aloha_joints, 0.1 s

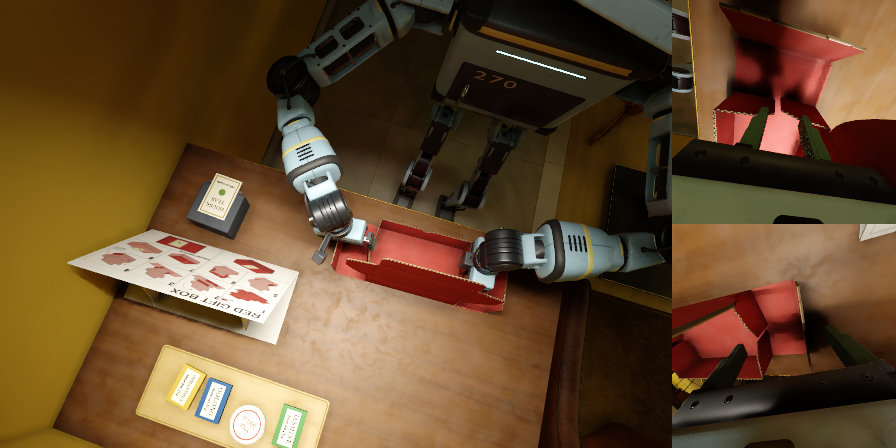R joints 77 45 -66 91 79 -86 36, 507 -241 97, -3 21 -98, 9 -97 -21, 110. L joints 92 22 -91 93 -108 82 -11, 478 64 81, 7 0 -100, 99 10 7, 43. Torso joints 475. Base. Camera 753 -184 1074, -27 -10 -96, -35 94 0
[1.602, 0.379, -1.596, 1.628, -1.893, 1.437, -0.200, 0.39, 1.347, 0.777, -1.144, 1.587, 1.383, -1.501, 0.622, 1.00, 0.475, 0.000, 0.000, 0.000]

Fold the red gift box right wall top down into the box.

[1.588, 0.375, -1.609, 1.623, -1.899, 1.429, -0.200, 0.40, 1.341, 0.774, -1.147, 1.584, 1.373, -1.492, 0.622, 1.00, 0.474, 0.000, 0.000, 0.000]
